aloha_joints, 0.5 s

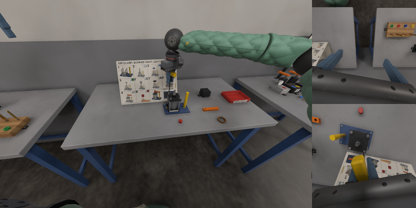R joints 104 31 -92 106 -78 91 -143, 710 -13 206, 0 0 -100, -63 78 0, 17. L joints 12 121 2 100 123 -99 10, 546 656 448, 0 0 -100, 0 100 0, 110. Torso joints 574. Base. Camera 145 13 502, 76 8 -65, 10 -99 0
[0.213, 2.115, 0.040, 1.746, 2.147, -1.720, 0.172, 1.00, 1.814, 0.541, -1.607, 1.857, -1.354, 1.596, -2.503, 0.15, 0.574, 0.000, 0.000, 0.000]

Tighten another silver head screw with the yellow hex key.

[0.213, 2.114, 0.040, 1.746, 2.147, -1.720, 0.172, 1.00, 1.805, 0.542, -1.610, 1.863, -1.362, 1.589, -2.500, 0.01, 0.574, 0.000, 0.000, 0.000]
